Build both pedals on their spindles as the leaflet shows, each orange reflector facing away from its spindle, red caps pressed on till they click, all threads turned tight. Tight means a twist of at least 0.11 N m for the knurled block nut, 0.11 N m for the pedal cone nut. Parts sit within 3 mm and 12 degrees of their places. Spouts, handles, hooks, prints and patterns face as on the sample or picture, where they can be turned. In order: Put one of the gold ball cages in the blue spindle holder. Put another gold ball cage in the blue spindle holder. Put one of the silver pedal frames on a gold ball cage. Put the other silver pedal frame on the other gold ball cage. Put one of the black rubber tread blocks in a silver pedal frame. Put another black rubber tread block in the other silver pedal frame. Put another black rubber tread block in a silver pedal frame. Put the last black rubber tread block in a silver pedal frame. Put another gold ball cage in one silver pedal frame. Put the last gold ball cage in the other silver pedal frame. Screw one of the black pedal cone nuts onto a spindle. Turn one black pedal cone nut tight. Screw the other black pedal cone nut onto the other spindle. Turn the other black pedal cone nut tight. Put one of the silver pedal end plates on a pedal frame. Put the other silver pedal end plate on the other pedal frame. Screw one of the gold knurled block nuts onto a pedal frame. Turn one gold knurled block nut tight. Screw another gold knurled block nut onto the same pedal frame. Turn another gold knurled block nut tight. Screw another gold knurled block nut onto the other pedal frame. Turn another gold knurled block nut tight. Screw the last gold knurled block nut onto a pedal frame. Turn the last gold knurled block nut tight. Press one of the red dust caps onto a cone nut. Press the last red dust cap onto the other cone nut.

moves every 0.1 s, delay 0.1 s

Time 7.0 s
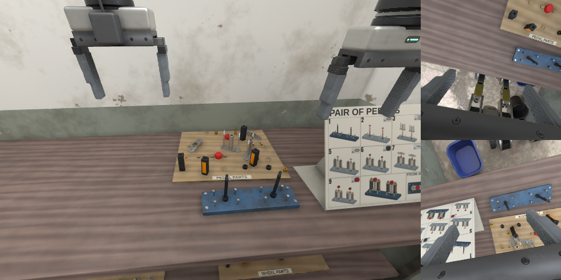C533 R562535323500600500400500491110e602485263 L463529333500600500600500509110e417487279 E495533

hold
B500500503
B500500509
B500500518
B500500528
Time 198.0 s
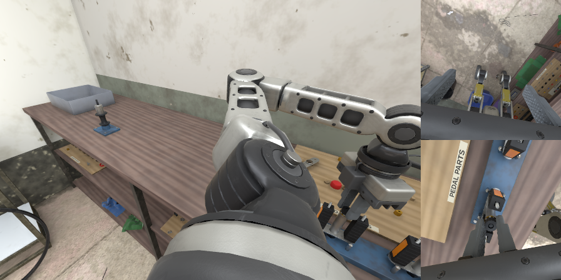C531 R578585311500600500477500403018e521527356 L393527229500600500527500596110e428484167 E426532

R500500501501551500500
R500500501500551500500
R500500501500552500500
R500500501500552500500
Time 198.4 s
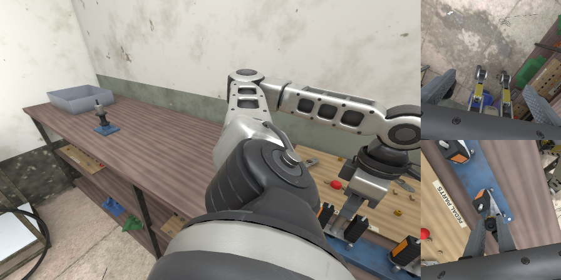C531 R578585311500600500420500440018e521527356 L393527229500600500527500596110e428484167 E426532

R500500501500551500500
R500500501501551500500
R500500501501552500500
R501500501500552500500
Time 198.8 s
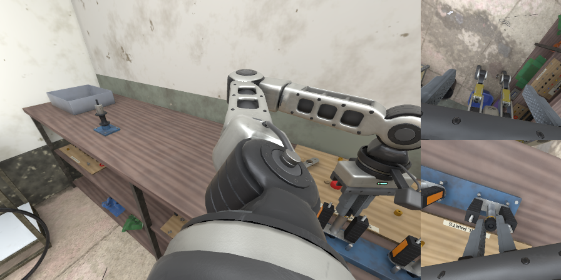C531 R578585311500600500401500514018e521527356 L394527229500600500527500596110e428484167 E426532

R500500501500552500500
R500500500500552500500
R500500500500549501500
R499500500500531501500
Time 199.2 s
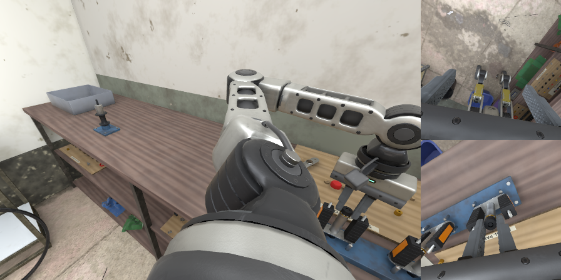C531 R578585311501600500439500580019e521527356 L394527229500600500527500596110e428484167 E426532

hold
hold
hold
R499500500500501500510
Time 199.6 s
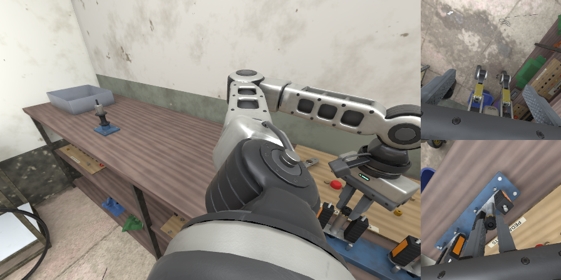C531 R578585311500600500462500593018e521527356 L393527229500600500527500596110e428484167 E426532

R499500500500501500508
hold
hold
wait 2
R501486504500495500500
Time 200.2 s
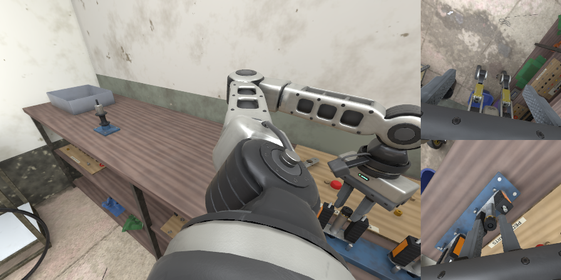C531 R578585311500600500463500593026e521527356 L394527229500600500527500596110e428484167 E426532

R503475509501489501500
R505481516501480501500
R506493522500471502503
R506499526500468502500
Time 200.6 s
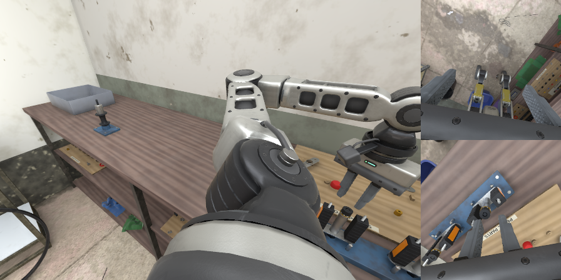C531 R579578315499600501448499585026e520527356 L394527229500600500527500596110e428484167 E426532

R507503526500468502500
R507505525500468502500
R507506525500468502500
R507506525499468501500
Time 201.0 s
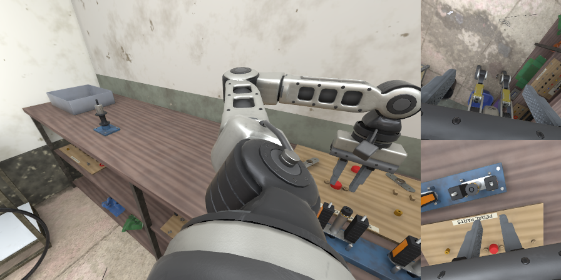C531 R582579328495600499411496545029e518526356 L394527229500600500527500596110e428484167 E426532

R507506525499468501503
R507507525499468502500
R508508525499468501500
R508508525499468501500
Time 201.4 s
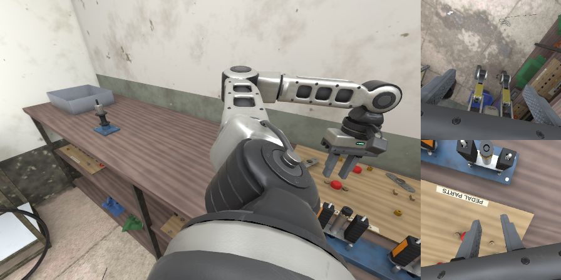C531 R586582339495600494400494496032e518525356 L394527229500600500527500596110e428484167 E426532

R508507525498468501500
R508507524498468500500
R508507525499468500504
R508507525499468500500
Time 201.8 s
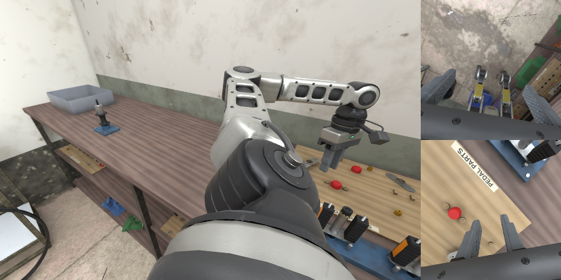C531 R589585350498599489414492449034e519525356 L394527229500600500527500596110e428484167 E426532

R508508525498468500500
R509508525498468499500
R509507525499469499500
R508508525499469499500
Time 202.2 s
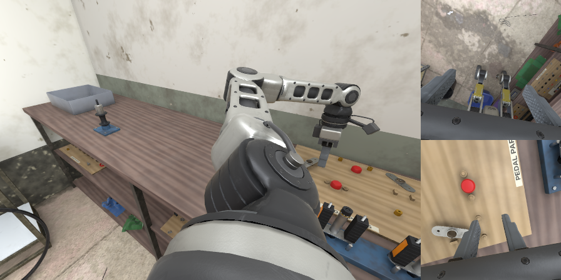C531 R592588360503599486444491418036e520526356 L393527229500600500527500596110e428484167 E426532

R509509526499468499503
R509509526499468498500
R509510526499468498500
R508511526499468498500
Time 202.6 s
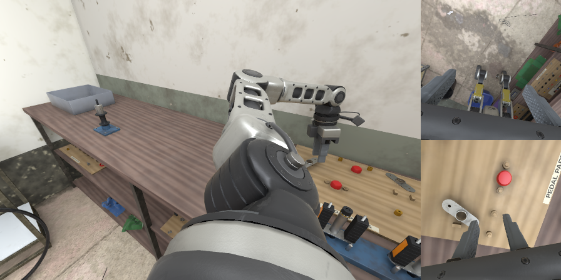C531 R596592372511599488489489401039e523527356 L394527229500600500527500596110e428484167 E426532

R508512525499470498500
R506514520499476498500
R504514514500483499503
R502508507
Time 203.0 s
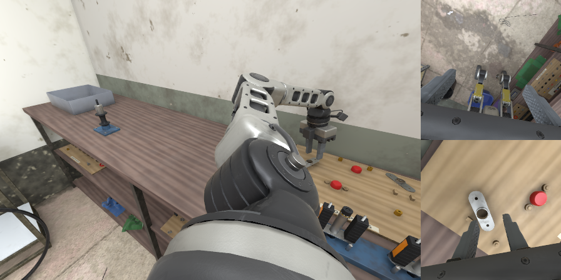C531 R600597382518598492532487406039e526529355 L394527229500600500527500596110e428484167 E426532

R501502502501498500500
hold
hold
hold
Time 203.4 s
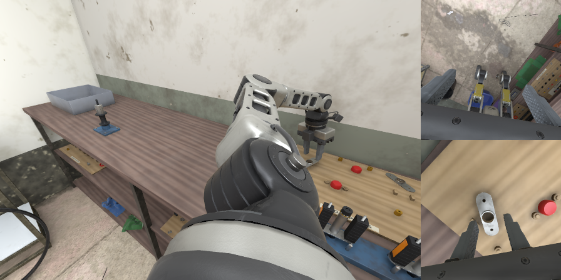C531 R600600384519598495539487409042e527530355 L393527229500600500527500596110e428484167 E426532

hold
R509505504
R516511508501500499500
R513516506
R504517503
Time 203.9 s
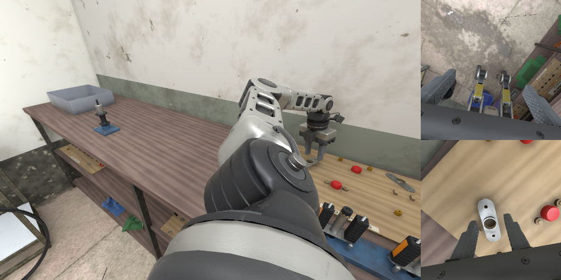C531 R604602386519598495539488409042e532533354 L394527229500600500527500596110e428484167 E426532

R500514501
R500510501
R501505500
hold
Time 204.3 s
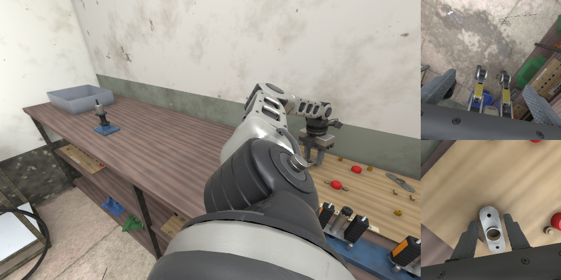C531 R605608387520598495539488409042e535535353 L394527229500600500527500596110e428484167 E426532

hold
R499500501500500500479
hold
R500500500
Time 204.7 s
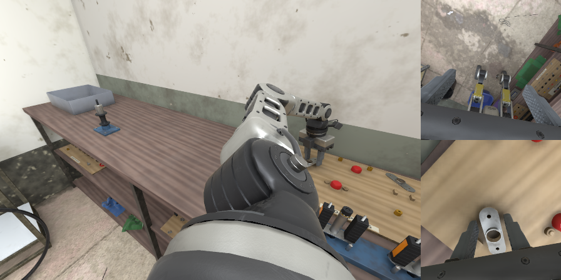C531 R605608387520598495539488409030e535535353 L394527229500600500527500596110e428484167 E426532

hold
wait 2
R498485493501502501500
R496472484501505501500
R492469472500510502500
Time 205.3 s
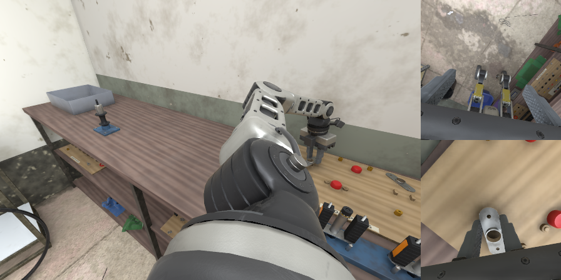C531 R604604384519598496537489408029e533534353 L393527229500600500527500596110e428484167 E426532

R488473461500514503500
R487477456501516503500
R486480453501516503500
R486482452501516504500
